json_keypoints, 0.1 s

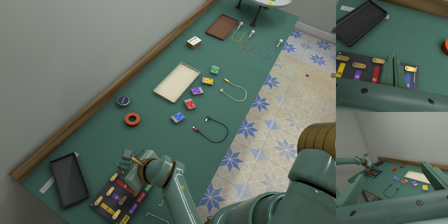R 386 -107 384, 22 97 -7, 98 -21 6, 110. L 287 608 77, 54 49 -69, 66 -75 -2, 1. Camera -29 621 778, 56 -24 -80, -28 -96 9
{"right": {"points": [360.3, -223.4, 391.9, 322.8, -92.7, 379.9, 449.7, -120.3, 387.3]}, "left": {"points": [222.5, 549.8, 160.0, 293.8, 600.4, 77.2, 280.1, 616.0, 77.6]}}

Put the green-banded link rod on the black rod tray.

{"right": {"points": [360.6, -223.2, 392.1, 323.1, -92.5, 380.1, 449.9, -120.1, 387.5]}, "left": {"points": [229.5, 599.0, 162.6, 300.6, 650.0, 79.8, 287.3, 665.0, 80.1]}}
